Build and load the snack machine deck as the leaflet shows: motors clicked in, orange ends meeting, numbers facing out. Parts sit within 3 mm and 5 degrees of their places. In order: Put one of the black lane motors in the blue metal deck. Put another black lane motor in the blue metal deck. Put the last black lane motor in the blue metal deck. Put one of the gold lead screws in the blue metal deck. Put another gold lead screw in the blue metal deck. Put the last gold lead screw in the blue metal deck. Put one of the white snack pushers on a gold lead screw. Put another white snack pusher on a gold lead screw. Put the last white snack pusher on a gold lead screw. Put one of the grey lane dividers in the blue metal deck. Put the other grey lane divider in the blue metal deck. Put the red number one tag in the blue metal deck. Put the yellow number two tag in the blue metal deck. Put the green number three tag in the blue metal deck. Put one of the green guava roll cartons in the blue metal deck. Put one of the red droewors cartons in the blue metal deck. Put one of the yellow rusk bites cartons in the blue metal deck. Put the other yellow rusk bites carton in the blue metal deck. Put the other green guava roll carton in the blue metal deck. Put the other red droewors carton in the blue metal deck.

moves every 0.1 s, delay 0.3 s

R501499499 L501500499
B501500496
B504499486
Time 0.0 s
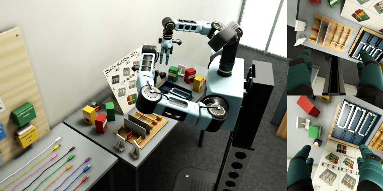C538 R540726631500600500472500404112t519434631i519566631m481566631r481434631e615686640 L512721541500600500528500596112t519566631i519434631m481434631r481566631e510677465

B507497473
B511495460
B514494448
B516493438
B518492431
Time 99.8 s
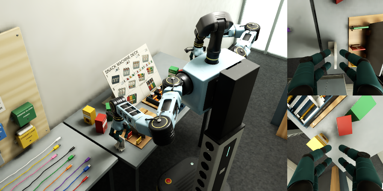C538 R591747643500600500473500596016t518484631i519516631m481516631r481484631e667686639 L475767498500600500566500575015t519515631i519484631m481484631r481517631e523695440

Lt500495500i500505500m500504500r500496500
L500500500t500495500i500505500m500504500r500496500
Lt500500499i500501500m500504501r500496501
Lt500501499i500500499m500504500r500496500
Lt500497499i500504499m500501500r500499500
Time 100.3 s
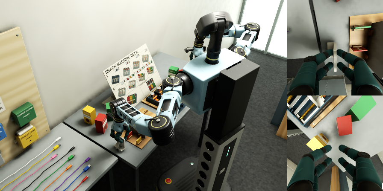C538 R591747643500600500473500596016t518484631i519516631m481516631r481484631e667686639 L476769497500600500566500575004t519510631i519489631m481488631r481512631e523695441

Lt500492498i500510496m500506497r500494497
Lt500489496i500515494m500512494r500488494
Lt500488495i500518492m500516492r500485492
L502500500i500518491
Lr500486493
Li500517492
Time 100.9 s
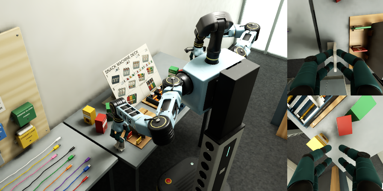C538 R591747643500600500473500596016t518484631i519516631m481516631r481484631e667686639 L475769498500600500566500575002t519509631i519490631m481491631r481510631e523695441

hold
hold
L500492500
L500482500
L501469500e508502497
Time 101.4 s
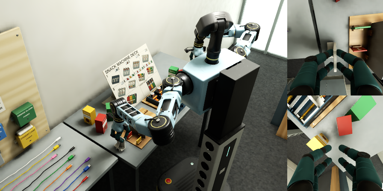C538 R591747643500600500473500596016t518484631i519516631m481516631r481484631e667686639 L476769498500600500566500575001t519508631i519491631m481491631r481509630e523695441

Re500501500 L501458500e508502498
L502448504501502500500e503503499
L503442510500504500500e493502501
L505442522500507500500e478501504
L508446534500511500500e463500509
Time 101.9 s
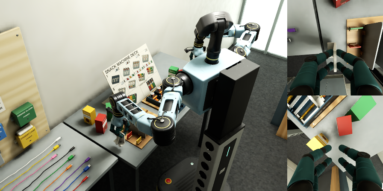C538 R591747643500600500473500596016t518484631i519516631m481516631r481484631e667686639 L476755498500600500567500574001t519508631i519491631m481491631r481509630e525695440

L511454545501515500500e451500516
L513461552501518500500
L517468556501519500500
L520473558502520500500
L523478559502521500500
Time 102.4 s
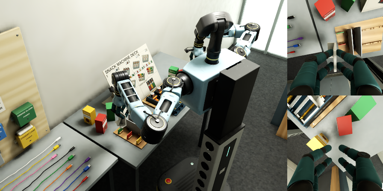C538 R591747643500600500473500596016t518484631i519516631m481516631r481484631e667686639 L478735510499600501577501564001t519508631i519491631m481491631r481509630e515696443

L525482560502522500500
L528486559502522500500
L531489559503523500500
L534492557503523500500
L537495556503523500500e468494570
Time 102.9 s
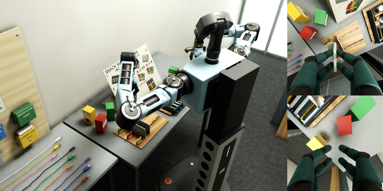C538 R591747643500600500473500596016t518484631i519516631m481516631r481484631e667686639 L487725535498600502592501538001t519508631i519491631m481491631r481509630e490693459

L540498554502523500500e475492572
L542501553503523500500
L544504550503523499500
L546507548503523499500
L548510546502523499500
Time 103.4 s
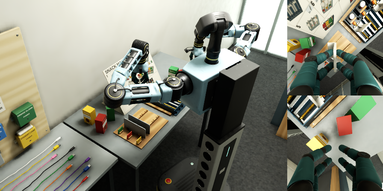C538 R591747644500600500473500596016t518484631i519516631m481516631r481484631e667687639 L503722562499600505600501502001t519508631i519491631m481491631r481509630e471690494

L550513544503523499500
L551517541503522499500
L551521538503521499500
L550527534503520499500
L549533531502519499500e521510549
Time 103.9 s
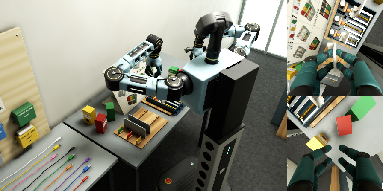C538 R591747644500600500473500596016t518484631i519516631m481516631r481484631e667687639 L521726580502600507596500472001t519508631i519491631m481491631r481509630e471690518

Re499496500 L544540526502517499500
L537545521502514499500
L525548513502509499500
L515547506502505499500
L506542502
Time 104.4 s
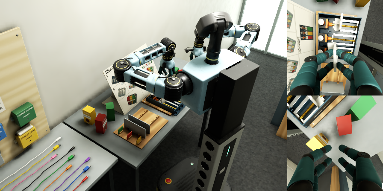C538 R591747644500600500473500596016t518484631i519516631m481516631r481484631e667687639 L541740595504600507585500447001t519508631i519491631m481491631r481509630e479694542

L502534499
L501521499
hold
hold
L500500498
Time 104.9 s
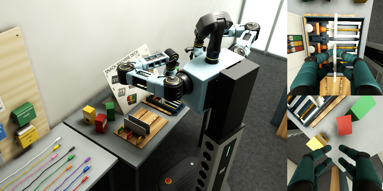C538 R591747644500600500473500596016t518484631i519516631m481516631r481484631e667686639 L546758597506600508581500442001t519508631i519491631m481491631r481509630e483703547

hold
hold
hold
hold
hold
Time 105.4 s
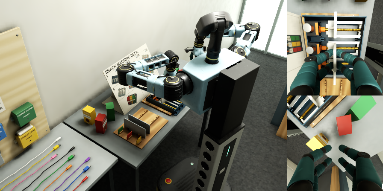C538 R591747644500600500473500596016t518484631i519516631m481516631r481484631e667686639 L547759597506599508581500442001t519508631i519491631m481491631r481509630e482703547

L499499498
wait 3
L500503499501502501500
L501506499502503501500
L501508498
L500508498
L499506497t500490496m500516492
